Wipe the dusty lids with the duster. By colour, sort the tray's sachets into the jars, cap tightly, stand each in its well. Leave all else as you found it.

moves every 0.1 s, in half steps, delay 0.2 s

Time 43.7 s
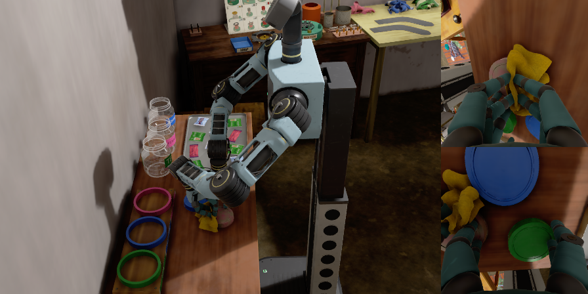C535 R481805605500600506502494600112t519433631i519566631m481566631r481434631e492737676 L474804578543590499410543502000t517504631i519489631m481497628r481511627e493727521

Rt500501501 L581506496
L580504492
Rt500502501 L535504486
L480504480
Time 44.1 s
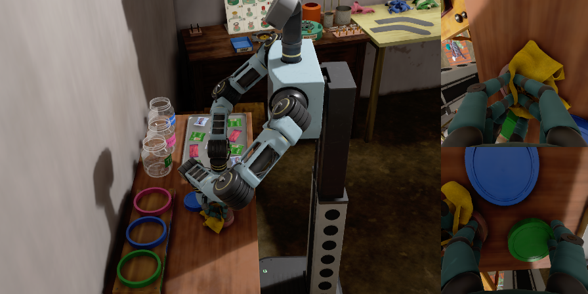C535 R481805605500600506502494600112t519433631i519566631m481566631r481434631e492737676 L483805578542591499409542502000t517504631i519489631m481497628r481511627e495726518

Rr500501500 L438504492
L428504509
L469504516
L523504512
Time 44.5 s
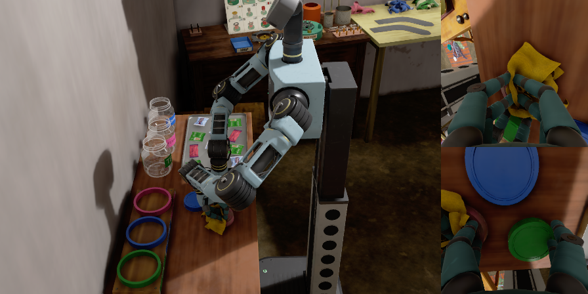C535 R482805605499600506502494600112t519434631i519566631m481566631r481434631e492737676 L481805576543590499410543502000t517504631i519489631m481496628r481511627e496726517

Rt499501500 L565504502
L577504495
L535504486
L480504480
